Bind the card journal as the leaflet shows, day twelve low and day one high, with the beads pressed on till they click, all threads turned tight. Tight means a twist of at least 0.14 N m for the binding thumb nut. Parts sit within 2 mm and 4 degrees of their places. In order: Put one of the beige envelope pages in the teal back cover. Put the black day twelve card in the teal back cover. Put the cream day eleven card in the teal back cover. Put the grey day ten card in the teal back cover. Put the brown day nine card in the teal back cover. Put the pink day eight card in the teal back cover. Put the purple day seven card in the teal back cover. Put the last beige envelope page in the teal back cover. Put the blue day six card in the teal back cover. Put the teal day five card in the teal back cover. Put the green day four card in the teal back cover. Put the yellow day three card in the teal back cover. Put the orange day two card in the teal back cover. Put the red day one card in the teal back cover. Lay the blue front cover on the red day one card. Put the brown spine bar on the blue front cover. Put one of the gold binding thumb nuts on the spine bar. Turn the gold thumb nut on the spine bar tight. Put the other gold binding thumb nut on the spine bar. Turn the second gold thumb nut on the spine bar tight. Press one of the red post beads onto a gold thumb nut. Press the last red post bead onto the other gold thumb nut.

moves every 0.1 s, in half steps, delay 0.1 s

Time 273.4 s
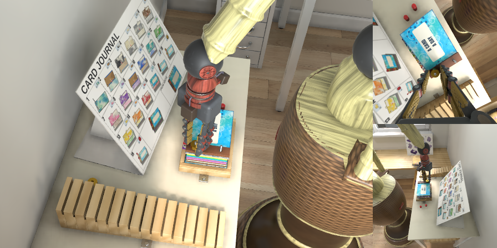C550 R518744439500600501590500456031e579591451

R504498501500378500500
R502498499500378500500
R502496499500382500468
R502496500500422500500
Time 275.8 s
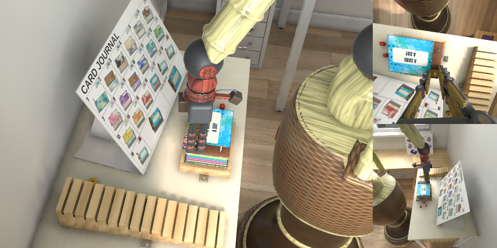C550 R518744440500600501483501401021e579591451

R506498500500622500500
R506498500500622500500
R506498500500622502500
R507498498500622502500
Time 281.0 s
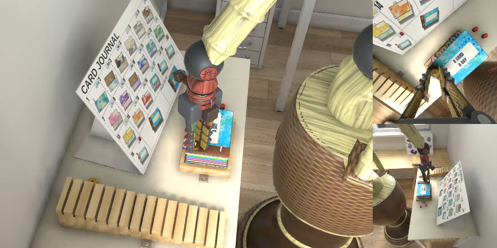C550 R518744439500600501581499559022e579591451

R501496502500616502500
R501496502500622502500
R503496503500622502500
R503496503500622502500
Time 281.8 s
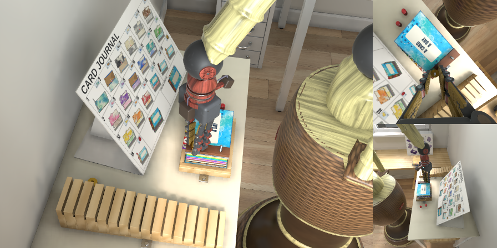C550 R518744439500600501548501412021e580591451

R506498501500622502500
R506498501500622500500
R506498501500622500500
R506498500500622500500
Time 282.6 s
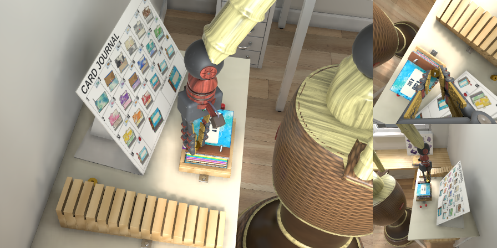C550 R518744440499600501405500470021e580591451

R505498497498622500500
R505498497498622501500
R503498497500624502500
R503498497500618502500
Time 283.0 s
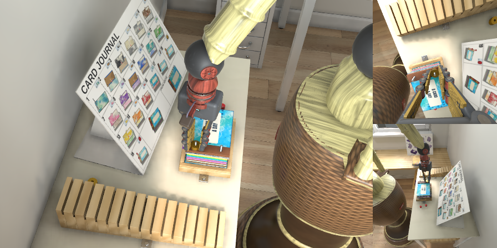C550 R518744440500600501416499555021e580591451

R503498497500578502500
R502498499500532502500
hold
hold
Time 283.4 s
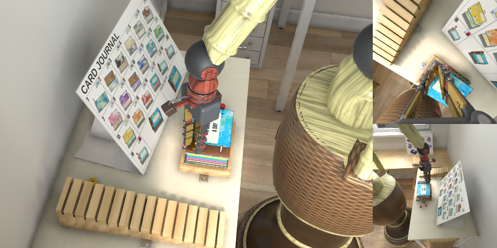C550 R518744440500600501450499587021e580591451

R502498499500498500510
hold
hold
hold
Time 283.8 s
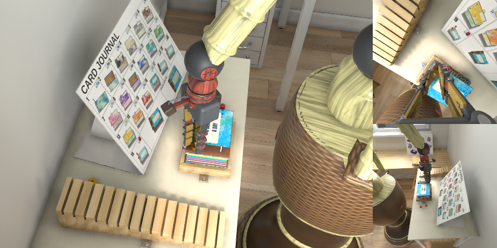C550 R518745439500600501450499586023e580591451

hold
hold
R504496501498494500500
R504496501498456500500
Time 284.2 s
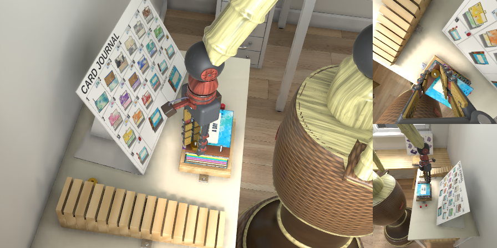C550 R518745439500600501448499586032e580591451

R501496502500410500500
R501496502500382500500
R504496501500376500500
R503498503500376498500
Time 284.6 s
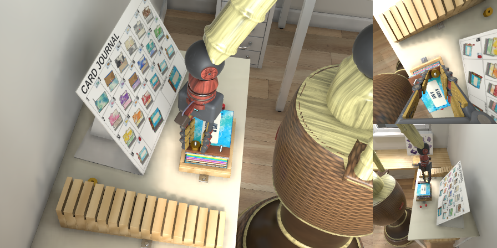C550 R519744439500600501404500527032e580591451

R501498502500376498500
R501496502500376500500
R502496500500376500500
R502496500500376500500
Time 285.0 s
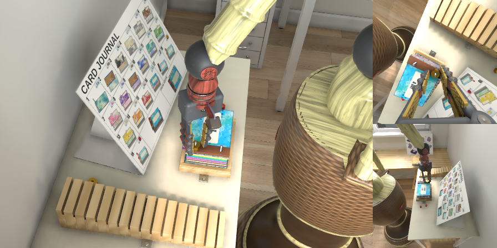C550 R519744440500600501419500442032e580591451

R501496502500376498500
R500496502500378498500
R500498502500378500500
R502498500500376500500
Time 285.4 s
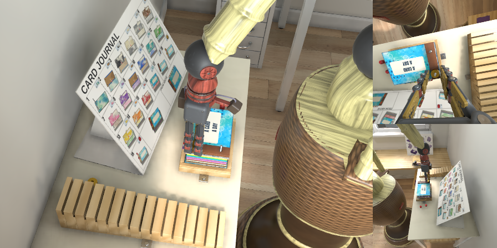C550 R518744440500600501494501400032e579591451

R504496501500376500500
R502496500500376498500
R502498500500376498500
R502498500500376500500
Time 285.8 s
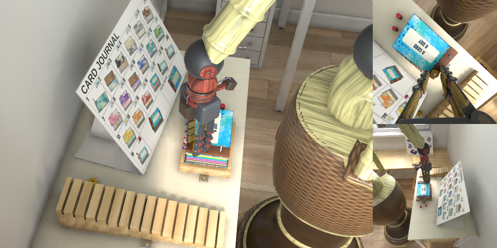C550 R518744440500600501574500433032e579591451

R502498499500376500500
R502496499500376500500
R502496500500376500500
R502496500500378500500
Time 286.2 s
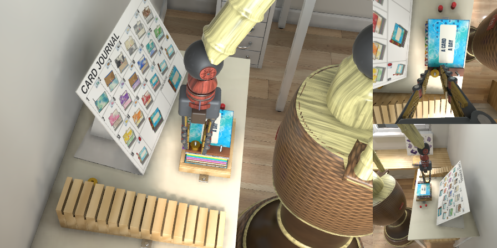C550 R518744439500600501599500517032e579591451

R504498501500378500500
R504498499502376500500
R504496501502382500468
R502496500500422498500
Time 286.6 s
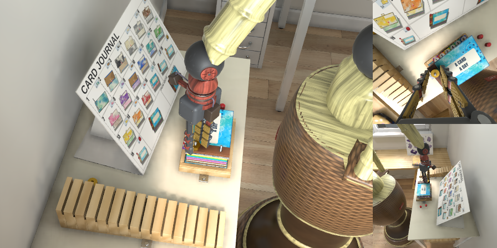C550 R518745439499600501550499586032e579591450

R502496500500468498500
R502498500500494500500
hold
hold
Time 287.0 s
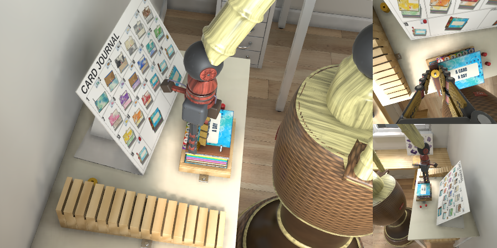C550 R518745439500600501537499593022e578591450

hold
hold
R502496499500506500500
R502496500500546502500
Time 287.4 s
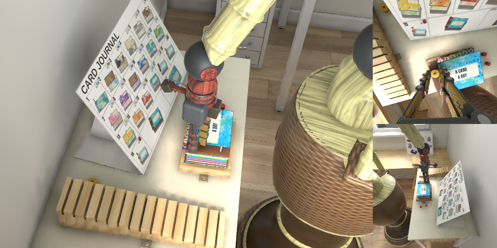C550 R518745439500600502539499592021e578591450

R502496500498592501500
R502496500498618501500
R502496500500622502500
R502496500500624502500
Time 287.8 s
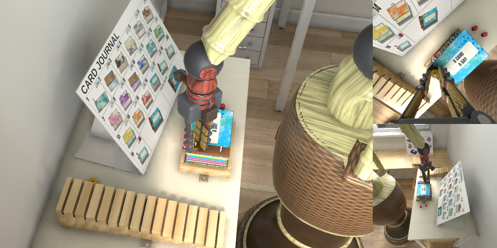C550 R518745439500600501591499541021e578591451

R502496500500624502500
R504496501500624502500
R504496501500624502500
R504496501500624502500
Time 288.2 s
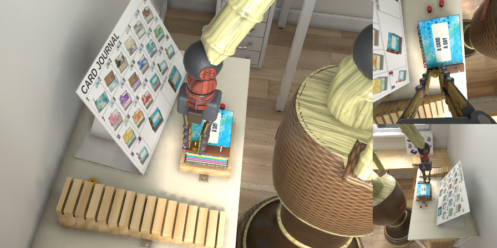C550 R518745439500600501589500454021e578591451

R504496501500624502500
R504496501500622502500
R504496501500622502500
R506496501500624502500
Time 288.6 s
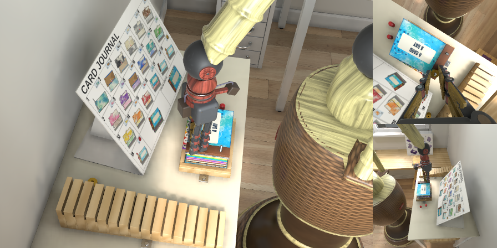C550 R518745440500600501521501402021e578591451

R506496501500624502500
R506496500500624502500
R506498500500624502500
R506498500500624502500
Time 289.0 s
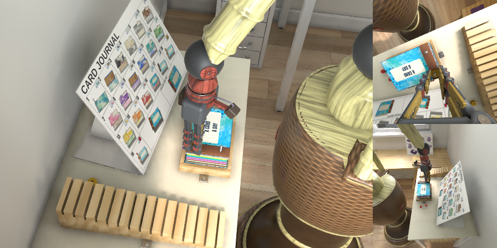C550 R518745440500600501436500423021e579591451

R504498499500624500500
R504498499500624500500
R504498499500618502500
R504496499500578502500
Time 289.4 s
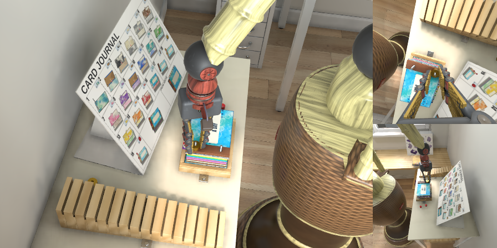C550 R518745440500600501400500500021e579591451

R504496499500532502500
hold
hold
R504496499498530501500
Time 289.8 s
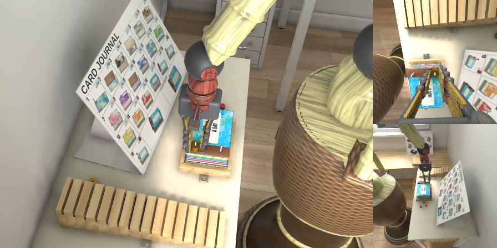C550 R518745440500600501401500515021e579591451

R504496499498560501500
R504496499500576502500
R504496499500576500500
R504496499500578502500
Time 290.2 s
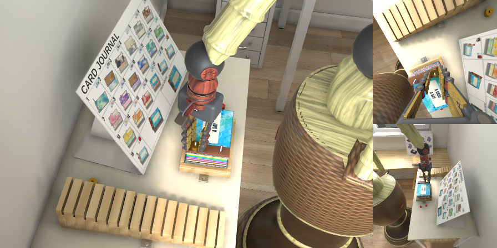C550 R518745439500600501419499559022e579591451

R502496499500572502500
R504496499500546500500
R504498499498518500500
hold
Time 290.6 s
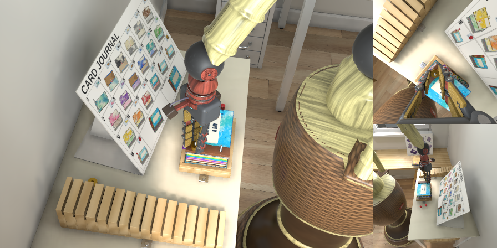C550 R518745439500600501444499583022e579591451

R504498499500502500500
hold
hold
R504496501500514500500
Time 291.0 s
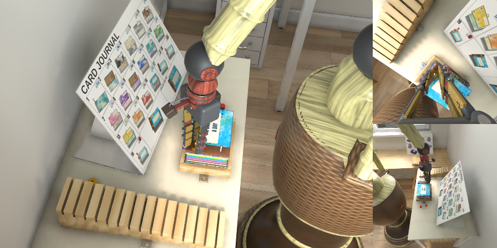C550 R518745439500600501445499583021e579591450

R504496501500528500500
R504498499500522500500
R506498500
hold
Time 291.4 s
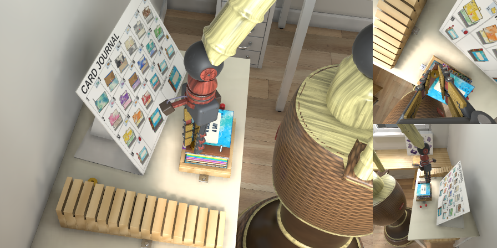C550 R518745439500600502456498590021e579591450

hold
R506498500498500500510
hold
hold
hold
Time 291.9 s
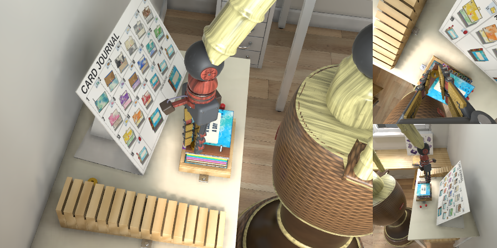C550 R518745439500600501456499590023e579591451

R504496501500500500500
hold
hold
hold
hold
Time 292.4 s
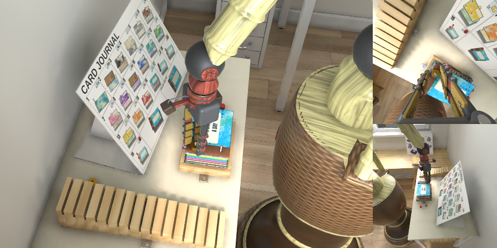C550 R518745439500600501456499590032e579591451

R502498500500452500500
R503498503500404500500
R503496503500380498500
R503496503500388498468
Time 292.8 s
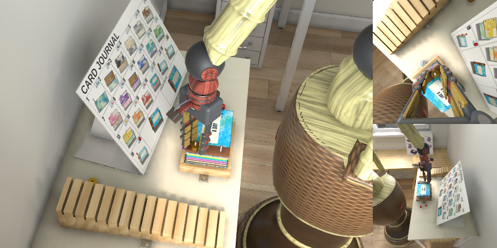C550 R519745439500600501416499554031e579591451

R502496500500428500500
R504498501500472500500
hold
hold
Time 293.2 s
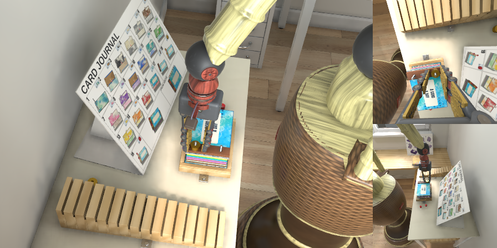C550 R519745439500600501403500524026e579591451

hold
hold
hold
R504496501500506500500
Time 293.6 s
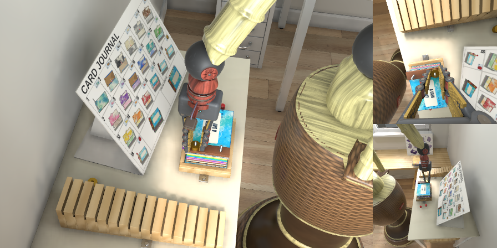C550 R518745439500600501403499524021e579591451

R504496501500532500500
R504496501500560500500
R504496501500576500500
R506498501500574500500
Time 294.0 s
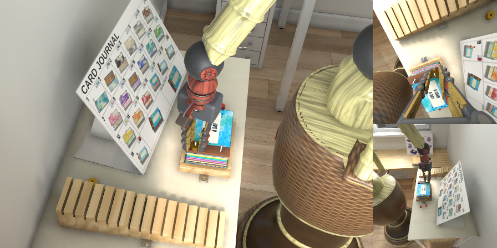C550 R518745439500600501417499555022e579591451

R506498500500548500500
R506498500500522500500
hold
hold
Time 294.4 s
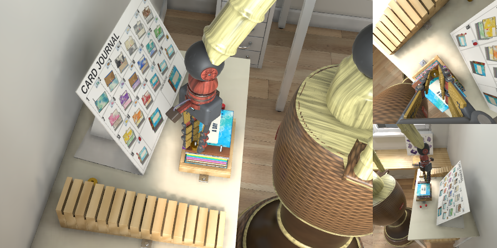C550 R518745439500600501430499572021e579591451

R504496499500514500500
R504496499498526500500
R504496499498522501500
hold
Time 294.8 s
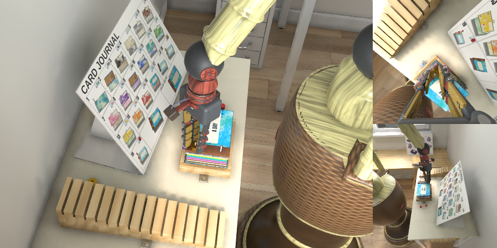C550 R518745439500600501439499579022e579591451

hold
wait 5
R504498499500502498510
hold
hold
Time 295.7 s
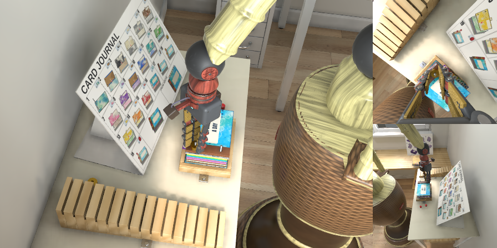C550 R518745439500600501440499580021e579591451

hold
hold
R502496500
hold
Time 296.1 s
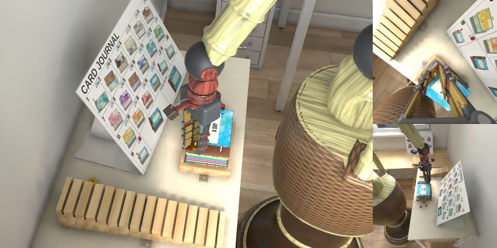C550 R519745439500600501440499580032e579591451

hold
hold
R502470500
R499446498500496502500
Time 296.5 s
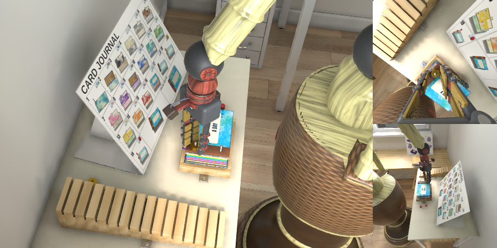C550 R518744439500600501440500580032e580590451

R479448486502484500500
R454470472502470499500
R421482453503456497500
R401482442503448497500
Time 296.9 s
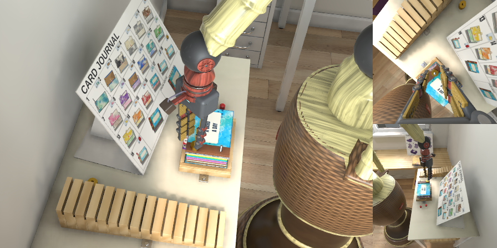C550 R512736435500600502429499570032e578590449

R394484440502448499500
R395486444500452498500
R395500457500462498500
R392516468500472500500
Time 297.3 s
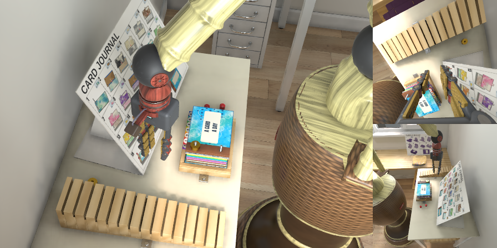C550 R489733423502600504409500540032e562597442

R392538487500482502500
R394552502
R404560511500498502500
R414558513
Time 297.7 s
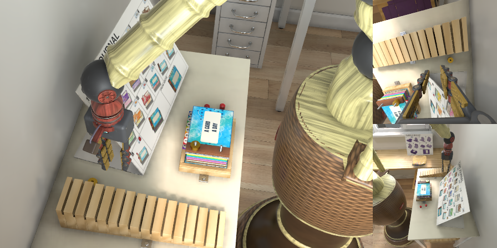C550 R466742420503600505405501530032e544612439

R437546511
R461532509
R484512504
R499502504
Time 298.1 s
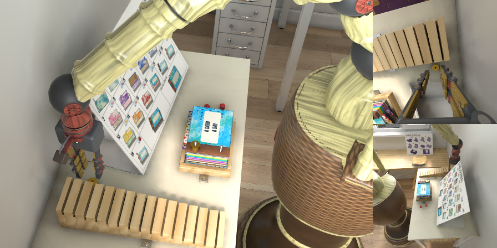C550 R454752422503600505405501530032e535621438

hold
hold
hold
hold
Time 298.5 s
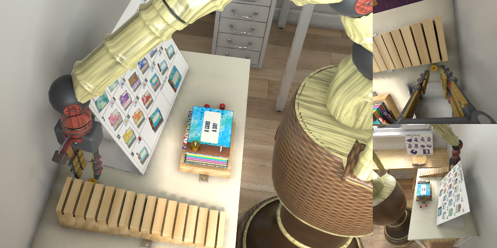C550 R454752422502600505405500530032e536621439

hold
hold
hold
R506512501
R508528500
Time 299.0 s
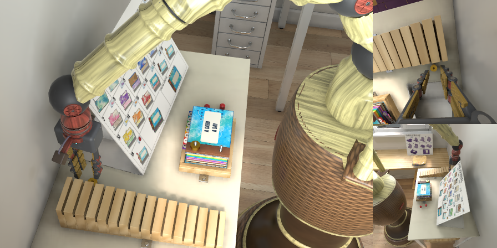C550 R454753422502600505405500530032e535621438

R508538500
R506536501
R505532503
R505524503
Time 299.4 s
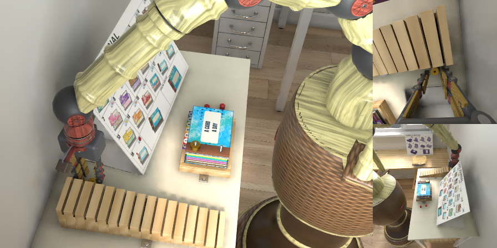C550 R455761422502600505405500530032e533626438

R502510500
Re502522500
R502496500
hold
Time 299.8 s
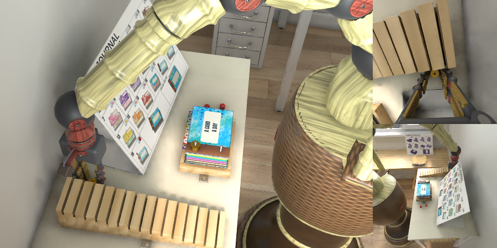C550 R455763422502600505405500530032e533627438

R502496500500500502468
hold
hold
hold
